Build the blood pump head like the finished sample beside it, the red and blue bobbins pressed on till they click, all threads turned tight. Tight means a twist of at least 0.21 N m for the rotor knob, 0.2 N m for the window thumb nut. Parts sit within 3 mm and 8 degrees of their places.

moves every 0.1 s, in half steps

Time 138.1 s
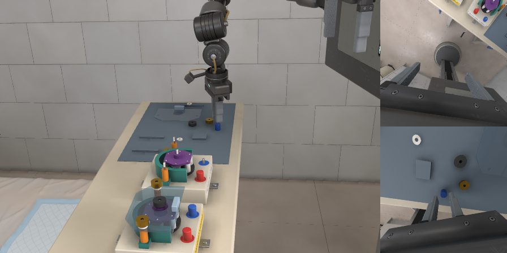C525 R515647579500600500475500597027e525546630 L570557463500600500483500599110e576477397

R500534500
R503530500
R501520502
R500510500
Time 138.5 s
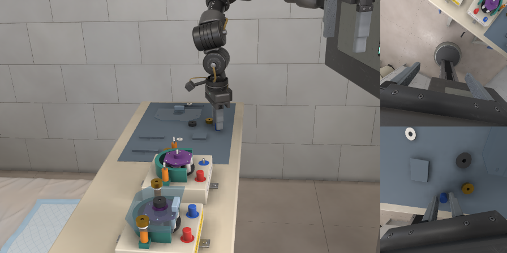C525 R515653579500600500475500597027e524550629 L570557463500600500483500599110e576477397

hold
hold
R500500500500502500474
hold
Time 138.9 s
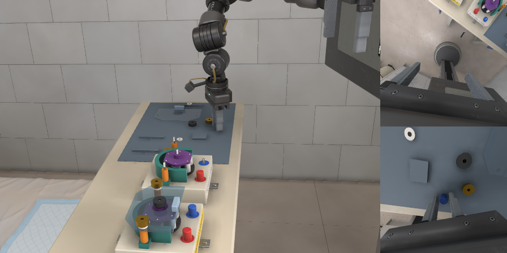C525 R515653579500600500475500597027e524550629 L570557463500600500483500599110e576477397

R500500500500500500500
hold
hold
hold
R499486493
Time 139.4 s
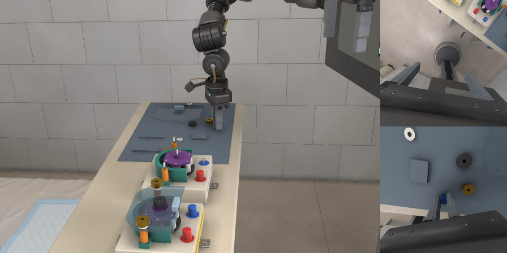C525 R515653579500600500475500597017e524550629 L570557463500600500483500599110e576477397

R498472481
R494470457
R488478433
R483482411
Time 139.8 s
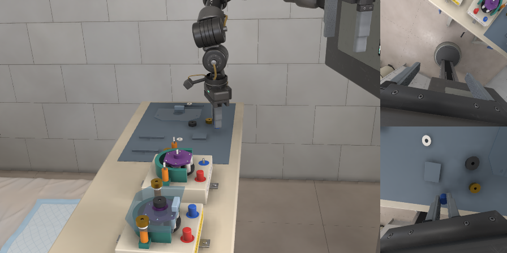C525 R513648571499600500475500597017e519547622 L570557463500600500483500599110e576477397

R480482401e446486403
R481480398
R481480398
R482480397
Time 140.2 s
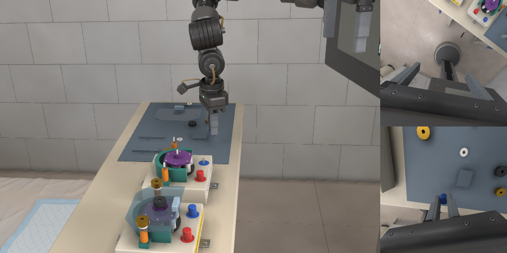C525 R509644549500600500475500597017e509545602 L570557463500600500483500598110e576477397

R482480400
R481480398
R481480398e484484403
R482482400
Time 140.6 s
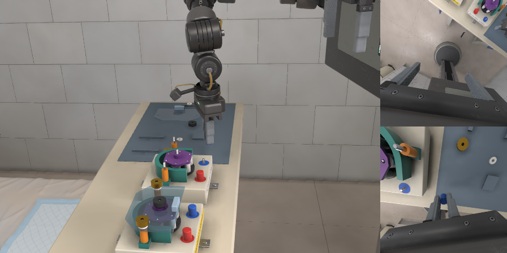C525 R505640528500600500475500597017e504542581 L570557463500600500483500599110e576477397

R483482404
R485486417
R488490436
R492496455
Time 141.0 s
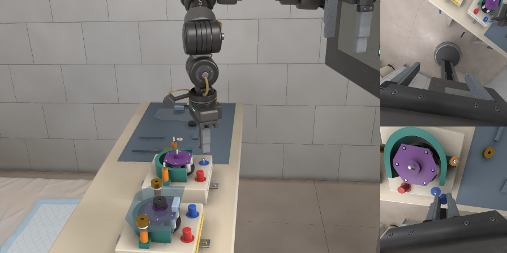C525 R502637510500600500475500597017e504541565 L570557463500600500483500599110e576477397

R495500471
R497502487
R499502496
hold
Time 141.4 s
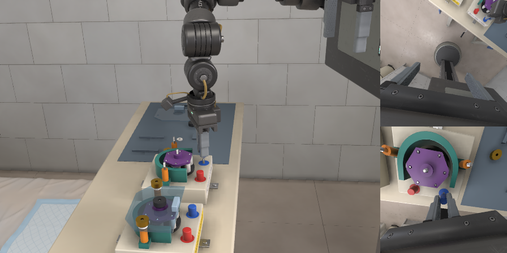C525 R502637506500600500475500597017e504542561 L570557463500600500483500599110e576477397

hold
R501504502
R500510503
R498512501
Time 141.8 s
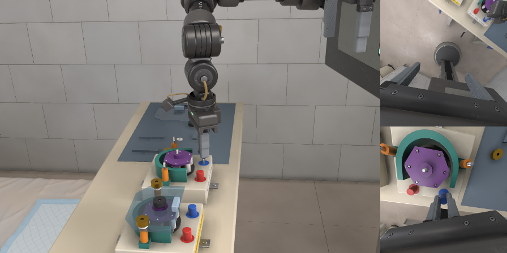C525 R502638506500600500475500597017e504543561 L570557463500600500483500599110e576477397

R500508500
R500506500
R500506500
R500504500
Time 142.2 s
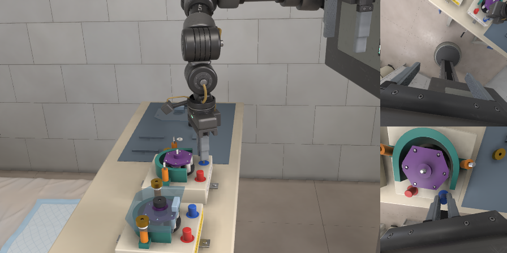C525 R502640506500600500475500597017e504544561 L570557463500600500483500599110e576477397

hold
hold
R500508500
R500516500
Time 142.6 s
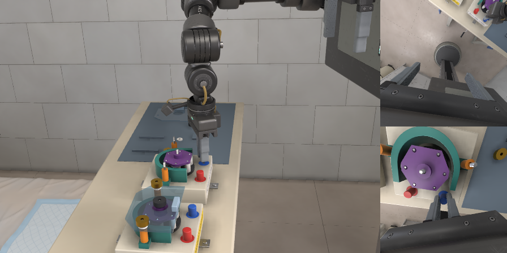C525 R502641506500600500475500597017e504544561 L570557463500600500483500599110e576477397

R502518499
R500518500
R500520500
R500526500
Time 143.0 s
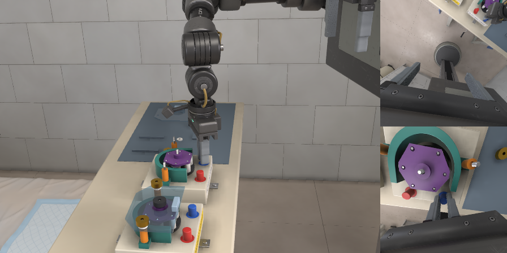C525 R502642506499600500475500597017e504546560 L571557463500600500483500599110e576477397

R500528500
R501526502
R501518502
R501510502
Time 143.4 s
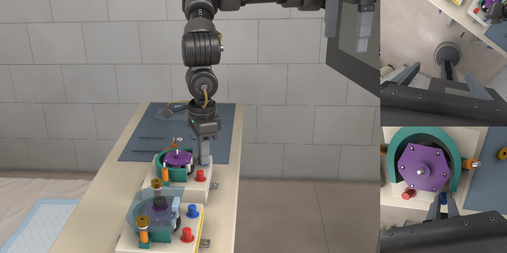C525 R502643506499600500475500597017e504546560 L570557463500600500483500599110e576477397

R501508502
hold
hold
R500504500
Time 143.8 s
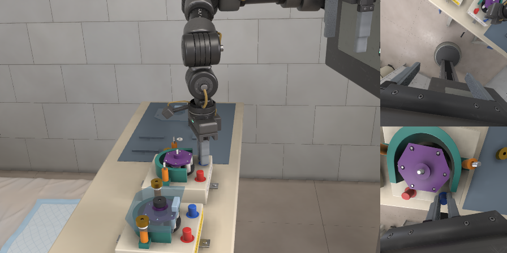C525 R502643506499600500475500597017e504546560 L570557463500600500483500599110e576477397

R500500500
R500498500
hold
hold
R500498500500500500510
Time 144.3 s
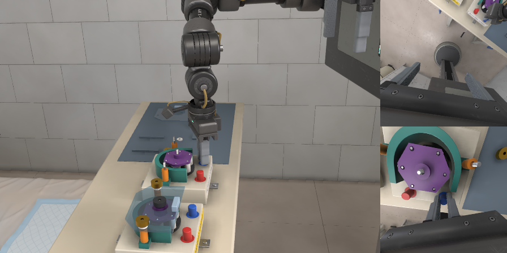C525 R502643506499600500475500597017e504546560 L570557463500600500483500599110e576477397

hold
hold
hold
R501498502
R501482502
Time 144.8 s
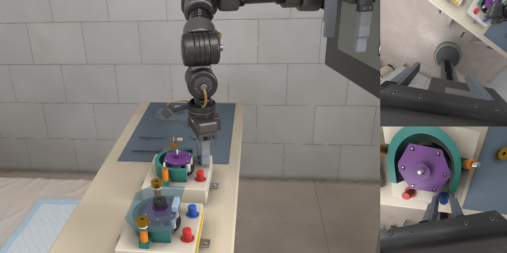C525 R502642506500600500475500597027e504546561 L570557463500600500483500599110e576477397

R500464500
R500450503500498500500e502458506
R502446509500496500510
R500460528500488500500
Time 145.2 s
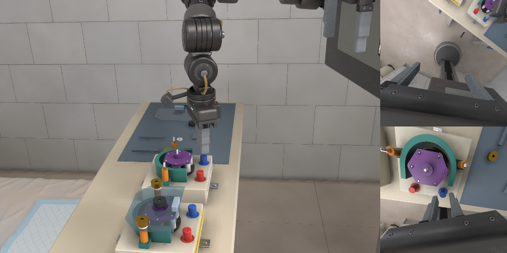C525 R502633507499600500474500597027e504538562 L570557463500600500483500599110e576477397

R497480551502478499500
R493496572502472499500
R492504583500468500500
R493512595500466500500
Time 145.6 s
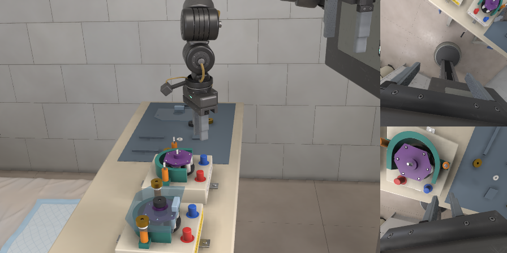C525 R500631521499600500456499590031e504535575 L570557463500600500483500599110e576477397

R492516603500466500500
R492520606500464500500e516500592
R492520603500462500500
R491520604500462500500
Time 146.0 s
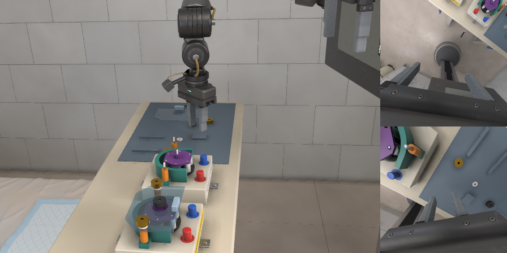C525 R499635543499600500434499575037e508536595 L570557463500600500483500599110e576477397

R491520601502464499500
R492520603502462499500
R492522603500462500500
R494522602500462500500e542520582
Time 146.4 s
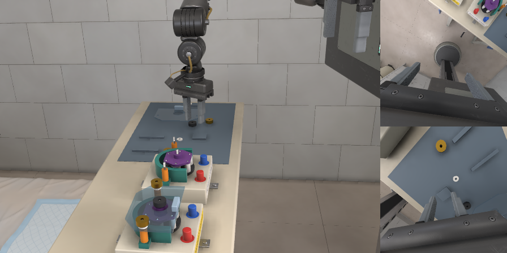C525 R497639564500600500416500554037e515538613 L570557463500600500483500599110e576477397

R493520600500464500500e544524575
R492516590500468500500
R494514573500472500500
R496510549501480502500e526520536
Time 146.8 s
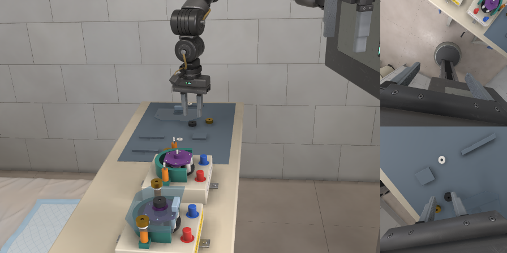C525 R495643583500600500406500533037e523542627 L570557463500600500483500599110e577477397

R498508532501486502500
R498504517
R499500506
hold
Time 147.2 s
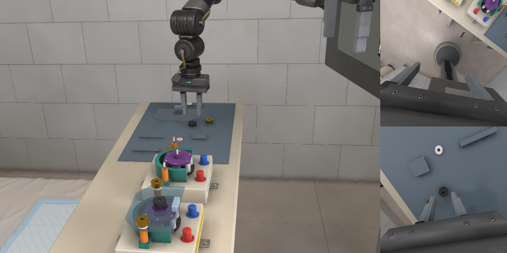C525 R495644588499600500404499527037e526544631 L570557463500600500483500599110e576477397

hold
hold
hold
R500512500
R500526500
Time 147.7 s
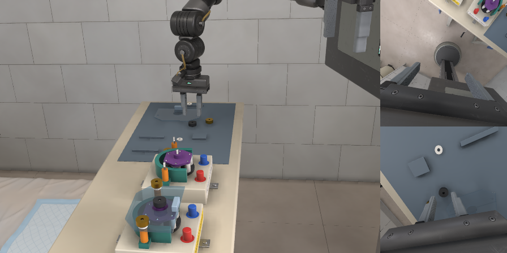C525 R495646588499600500404499527037e526544631 L570557463500600500483500599110e576477397

R500538500
R499540498
R500536500
R500524500500500500500
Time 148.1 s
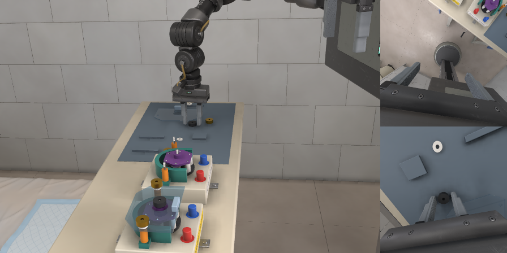C525 R495653588499600500404499527037e524549629 L570557463500600500483500599110e576477397

R501512502
hold
hold
R500498500500500500464
hold
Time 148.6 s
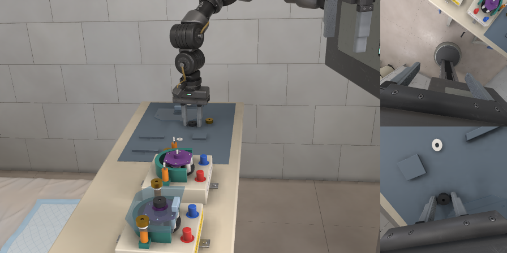C525 R495654588499600500404499527037e524550629 L570557463500600500483500599110e576477397

hold
hold
hold
hold
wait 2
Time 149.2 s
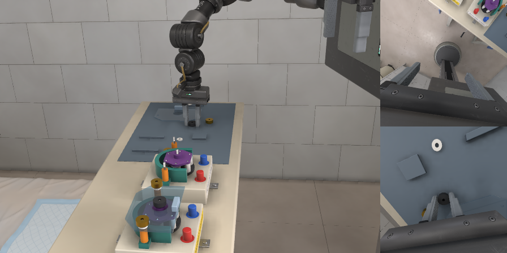C525 R495654588499600500404499527027e524550629 L570557463500600500483500599110e576477397

R500484490500496500500
R498468478500492500500
R495462455500482500500
R492466432500470500500
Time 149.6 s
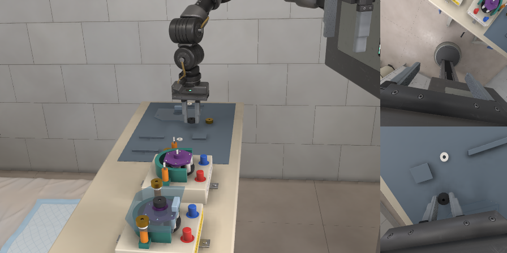C525 R494648582499600500402499518027e522547627 L570557463500600500483500599110e576477397

R488466417502464499500
R488466410502462499500
R489468412500462500500
R489466412500462500500e465472426
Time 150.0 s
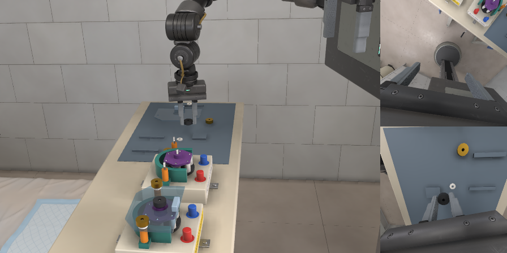C525 R492641563499600500401499490027e514543613 L570557463500600500483500599110e576477397

R490466413500462500500e468470424
R489466412500462500500
R489468412499462498500
R489466412499462498500
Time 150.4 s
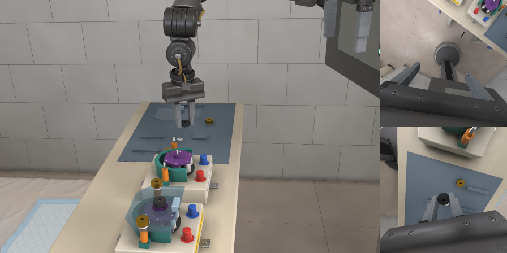C525 R489634545500600500407500463027e508537597 L570557463500600500483500599110e576477397

R488466410500464500500
R488466410501466502500
R492472419500470500500
R492476432498472501500
